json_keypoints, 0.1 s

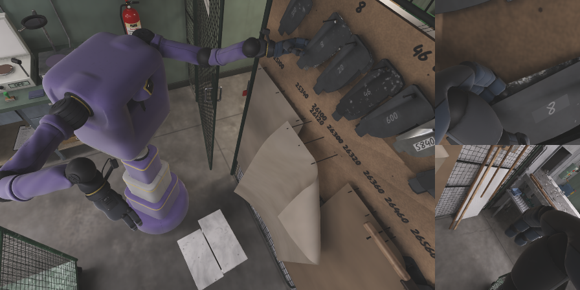R 420 -479 1573, 1 0 -100, 94 -34 0, 83, tips 17 -11 104, 26 92 107, 7 92 107. L 753 261 1795, 92 -37 12, -37 -93 4, 34, tips 17 -15 105, 26 -65 106, 7 -65 106. Camera 739 -614 2338, -18 53 -83, 92 39 5
{"right": {"points": [419.4, -479.4, 1692.9, 371.7, -462.3, 1572.7, 468.3, -496.7, 1573.2], "thumb": [16.7, -10.8, 104.2], "index": [26.3, 91.8, 106.6], "middle": [7.2, 91.8, 106.6]}, "left": {"points": [641.9, 305.0, 1779.9, 742.3, 235.8, 1796.1, 762.7, 286.0, 1793.6], "thumb": [17.1, -15.0, 105.4], "index": [26.3, -64.8, 106.4], "middle": [7.2, -64.8, 106.4]}}

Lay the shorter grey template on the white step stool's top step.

{"right": {"points": [419.4, -479.6, 1692.9, 371.7, -462.4, 1572.6, 468.4, -496.8, 1573.1]}, "left": {"points": [642.7, 308.4, 1774.2, 743.4, 242.4, 1795.5, 761.4, 285.6, 1792.6], "thumb": [17.1, -18.5, 105.4], "index": [26.3, -59.8, 106.4], "middle": [7.2, -59.8, 106.4]}}
